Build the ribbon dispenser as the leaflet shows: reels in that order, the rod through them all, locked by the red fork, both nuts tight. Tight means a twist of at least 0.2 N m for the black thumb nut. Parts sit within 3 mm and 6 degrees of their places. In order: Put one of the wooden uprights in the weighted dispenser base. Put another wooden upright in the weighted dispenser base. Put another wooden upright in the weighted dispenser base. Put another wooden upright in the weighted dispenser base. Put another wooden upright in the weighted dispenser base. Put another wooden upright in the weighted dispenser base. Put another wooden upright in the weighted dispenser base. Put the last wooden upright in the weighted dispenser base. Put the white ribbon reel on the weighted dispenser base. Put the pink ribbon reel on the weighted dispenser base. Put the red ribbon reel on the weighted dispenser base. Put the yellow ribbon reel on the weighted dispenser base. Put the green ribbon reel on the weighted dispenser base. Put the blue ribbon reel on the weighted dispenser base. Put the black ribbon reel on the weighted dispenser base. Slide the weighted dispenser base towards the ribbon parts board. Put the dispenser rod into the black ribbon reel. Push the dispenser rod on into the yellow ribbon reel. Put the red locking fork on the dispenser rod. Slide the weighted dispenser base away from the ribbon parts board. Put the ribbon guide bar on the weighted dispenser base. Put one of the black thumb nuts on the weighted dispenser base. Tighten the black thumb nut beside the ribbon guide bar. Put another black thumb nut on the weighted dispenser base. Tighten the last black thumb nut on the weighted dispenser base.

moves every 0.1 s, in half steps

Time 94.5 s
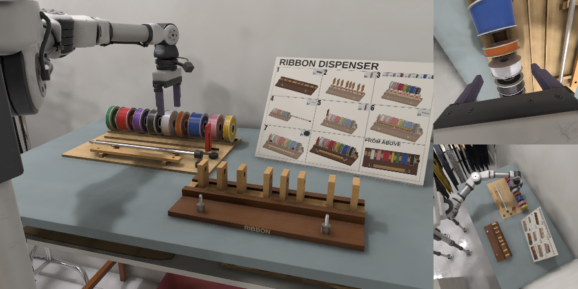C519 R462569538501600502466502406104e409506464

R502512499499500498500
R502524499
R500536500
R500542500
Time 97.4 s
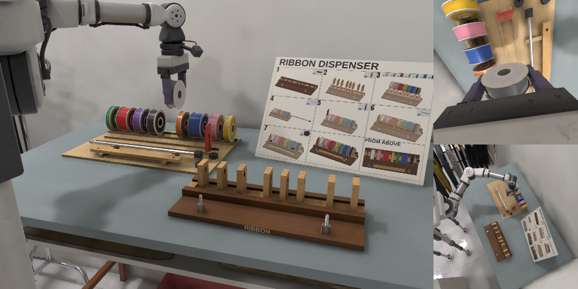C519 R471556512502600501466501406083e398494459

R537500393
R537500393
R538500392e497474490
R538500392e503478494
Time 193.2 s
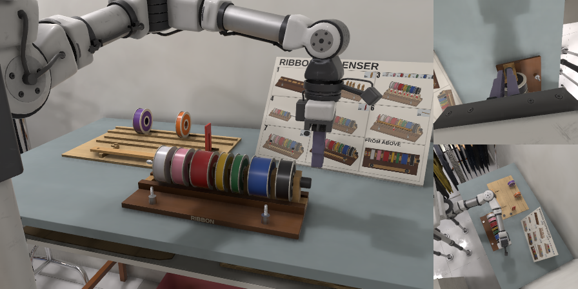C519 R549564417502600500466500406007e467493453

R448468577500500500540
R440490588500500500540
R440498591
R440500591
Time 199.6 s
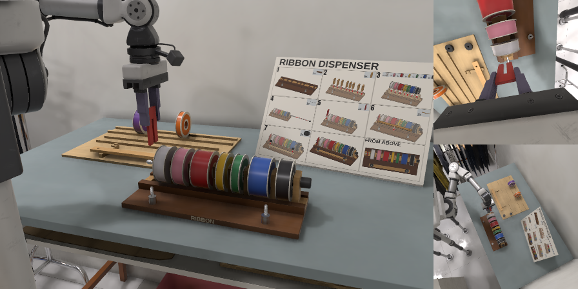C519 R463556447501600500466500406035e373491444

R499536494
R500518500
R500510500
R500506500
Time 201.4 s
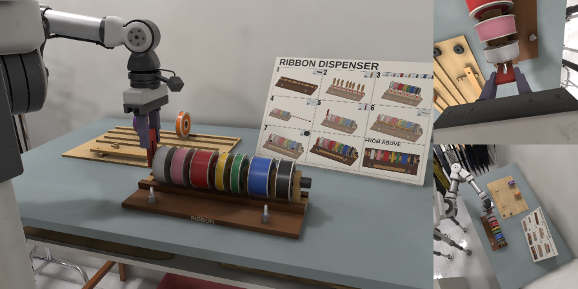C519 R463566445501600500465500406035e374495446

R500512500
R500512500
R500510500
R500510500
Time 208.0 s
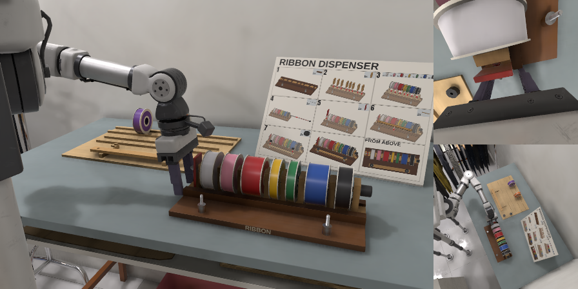C519 R482590439513599496466501406052e389516458

R488500503
R489500504
R495500503
hold
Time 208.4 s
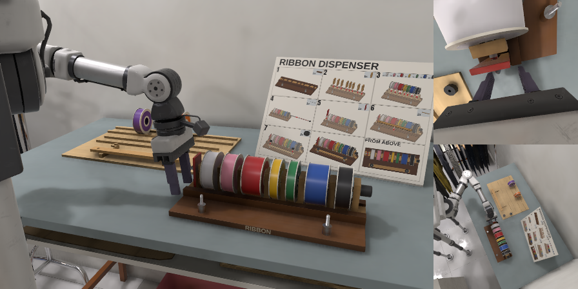C519 R480590439514599496466501406052e385516456

R498500501
hold
hold
hold
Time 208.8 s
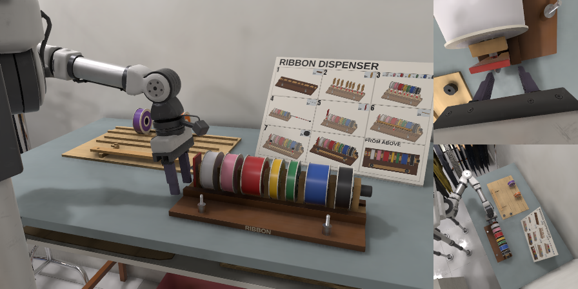C519 R480590439514599496466501406052e385516456

hold
R500480500
R500458500
R501430502
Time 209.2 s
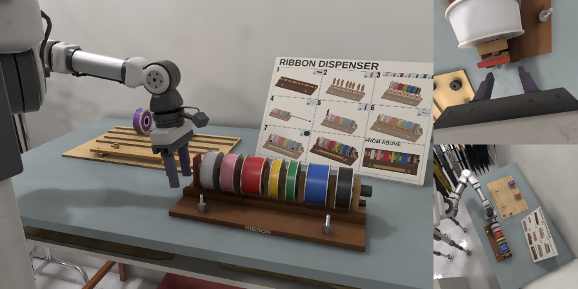C519 R480584439514599496466501406052e385514456

R499408505
R488400519501500502500
R477406536500500504490
R460434563501500506500e466474474
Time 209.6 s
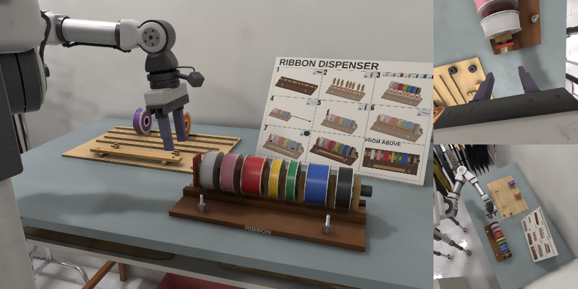C519 R477564445512599496466501406052e381503453

R447464584501500506500e458496471
R440486595501500506500
R439496598502498508500
R438502596503498510500
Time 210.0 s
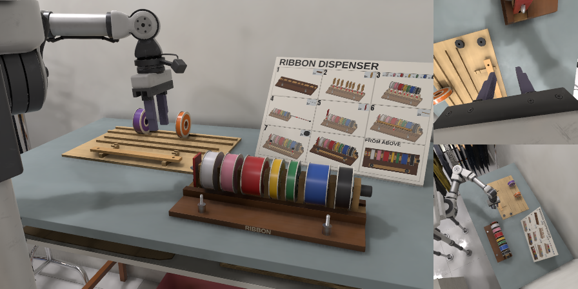C519 R464561465507600498466500406042e373503447

R438508596503500510500
R443524589504500507500
R451544575504500507500
R467568550
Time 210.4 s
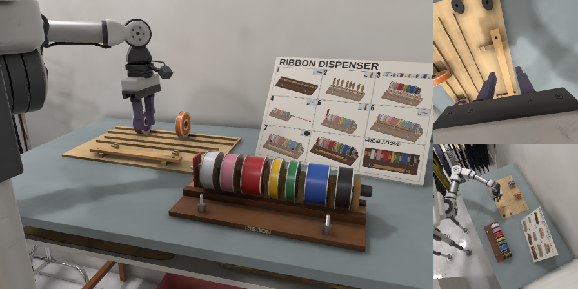C519 R454566481503600499466500406042e370504445

R483578526
R494568510501500502500
R499546503
R502526499
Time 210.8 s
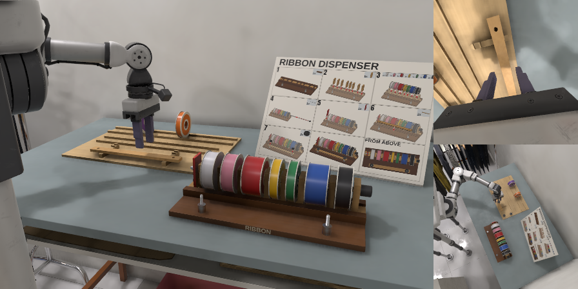C519 R451579485501600500466500406042e370511446

R500514500
R500508500
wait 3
R500500500
hold
hold
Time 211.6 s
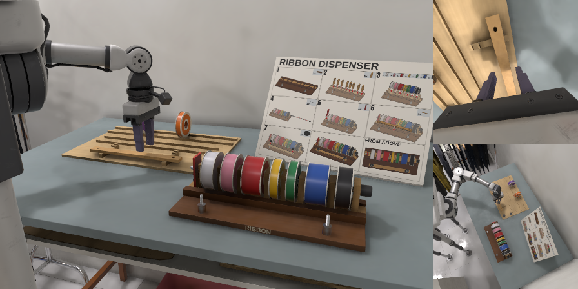C519 R451582485501600500466500406042e371512446

R498516501
R498530501502500499500
R500536500
R499534498
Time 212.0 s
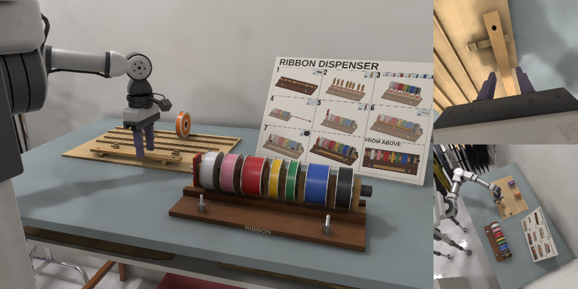C519 R451587485502600501466501406042e370514446

R500520500
hold
R500500500
R500500500500500500473
hold
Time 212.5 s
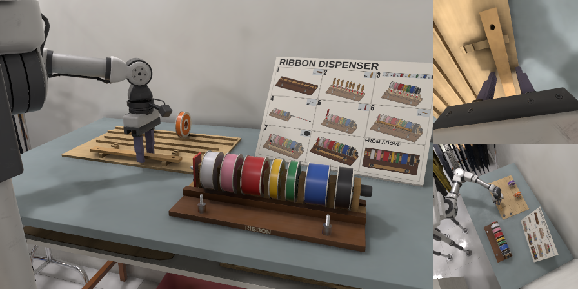C519 R451589485502600501466501406042e371516447

hold
hold
hold
hold
R500498500
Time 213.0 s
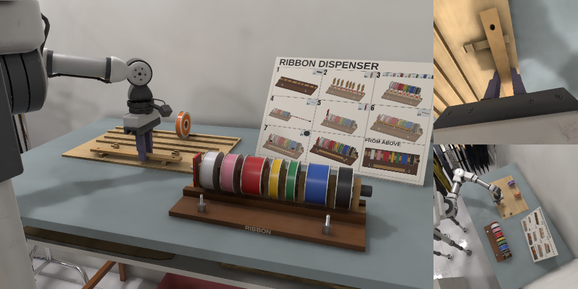C519 R451589485502600501466501406023e371516447

R500482500
R500458500
R498430501
R502408496e500460496
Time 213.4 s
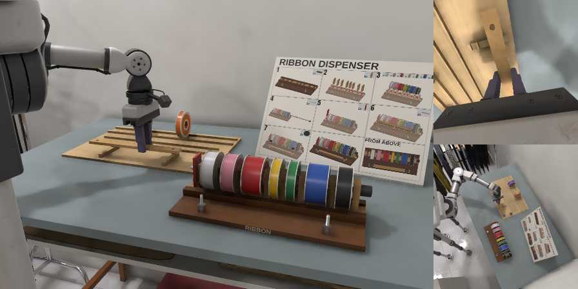C519 R451583485502600501466501406023e370511446

R517402481
R533410465
R553438444
R568468426
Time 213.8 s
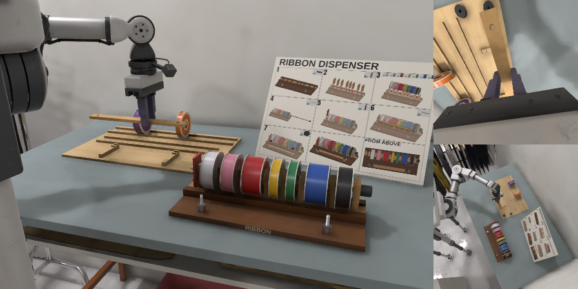C519 R458563477502600501466501406023e373502447

R573490420
R574496417
R576500416
R576500416
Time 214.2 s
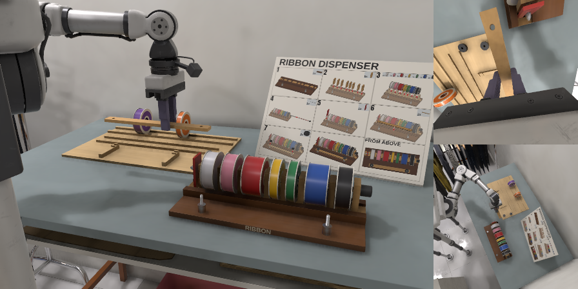C519 R474561460501600501466501406023e384499453

R576500416
R576500416500500500500
R576500416
R576500416
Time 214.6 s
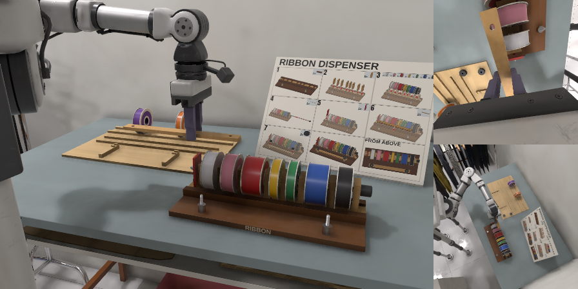C519 R490562442501600501466501406023e402496460

R574500417500502500500
R574500417
R576500416
R576498416
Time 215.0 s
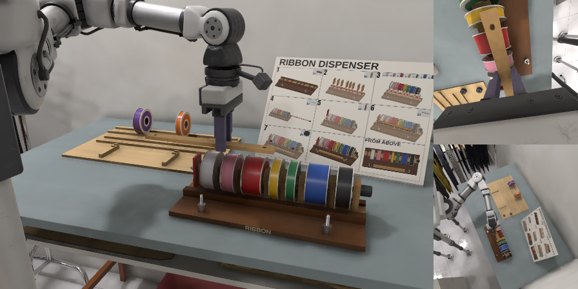C519 R506562423501600501466501406023e426493463

R576498416
R574504417
R570518422
R563536430
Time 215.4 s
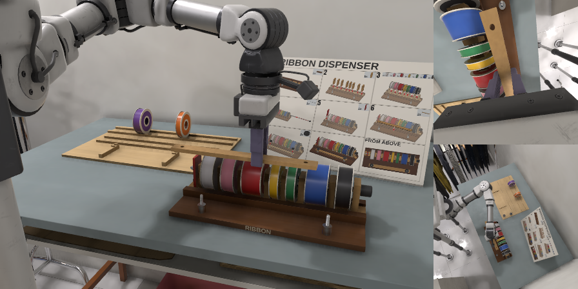C519 R520562408500600501466501406023e451492459

R543558451
R523572472
R510564489
R502544496
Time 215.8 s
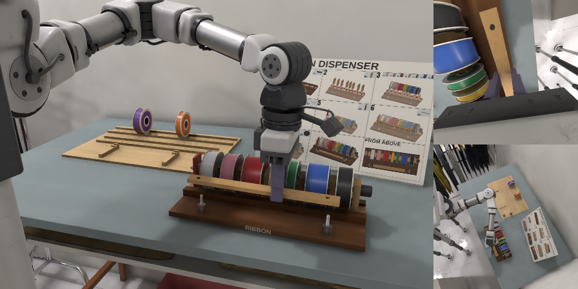C519 R529576399501600500466500406023e463499457

R500526500
R500514500
hold
R498502501
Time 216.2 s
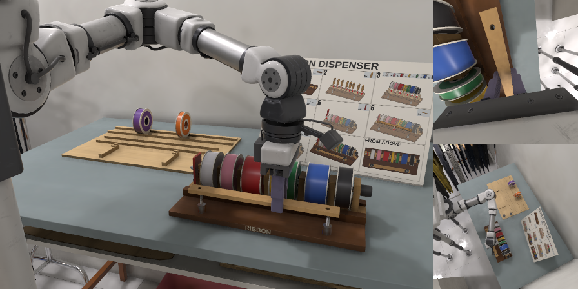C519 R529580399501600500466500406023e464501457

hold
hold
hold
R503502501
R505506501
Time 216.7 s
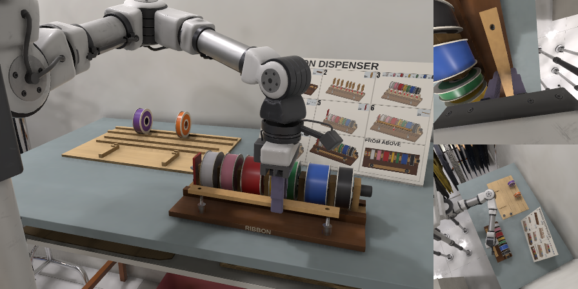C519 R529581399501600500466500406023e464501457

R505508501
R503510501
R501510502502500499500
R498512501
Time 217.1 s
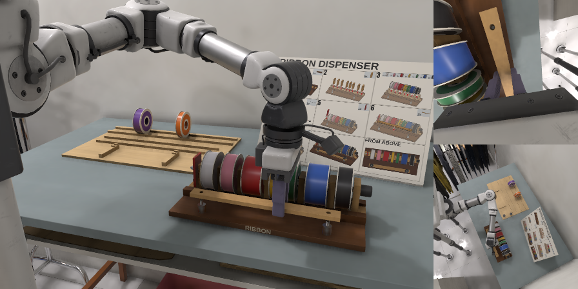C519 R530583399501600501466501406023e465502457

R500512500
R500512500
R500512500
R500512500
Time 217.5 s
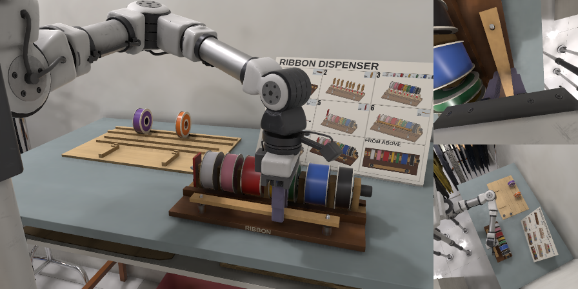C519 R530585399501600501466501406023e465503457

R500510500
R500510500
R500508500
hold
R500504500
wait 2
R500500500
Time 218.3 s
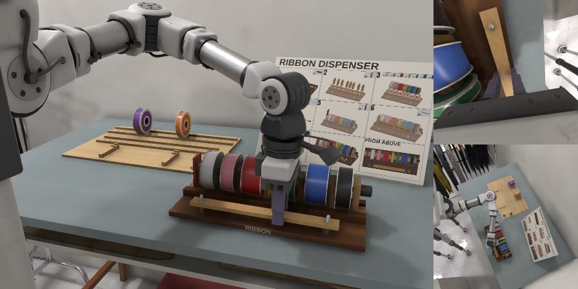C519 R530587399501600501466501406023e465504457

hold
hold
hold
R500500500500500500519
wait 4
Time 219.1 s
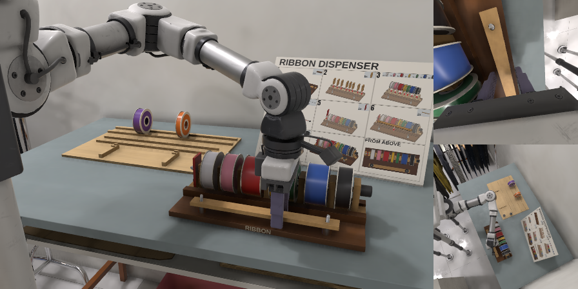C519 R530587399501600501466501406042e465504457

hold
R500494500
R500480500
R500458500
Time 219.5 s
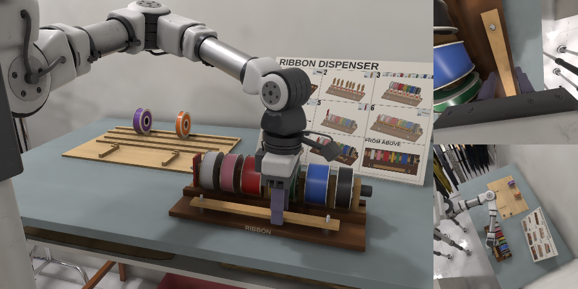C519 R530584399501600501466501406042e465503457

R501430502
R496412509
R489406529498502501500
R482420552498504501497
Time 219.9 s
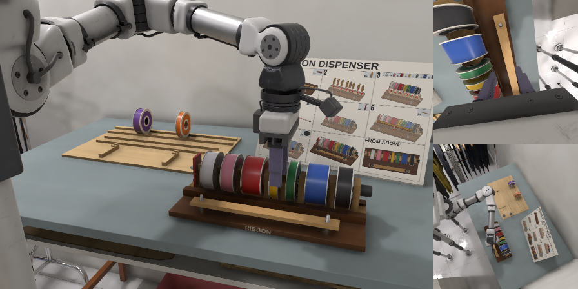C519 R528566403502600500465501406042e459494457

R473450576500504500500
R467478594501504502500
R462494601501506502500
R463500603500506500500
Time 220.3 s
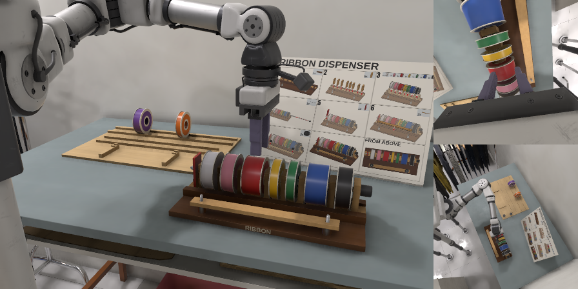C519 R521561423501600501461501408039e443492461

R463500603500506500500
R463500603
R462500601501504502500
R462502601501506502500
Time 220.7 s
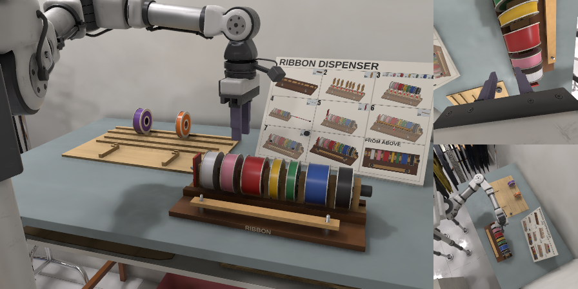C519 R513561445501600500458501409039e427495464

R465502602500506500500
R465502602500506500500
R462500601500506500500e458518499
R462502601
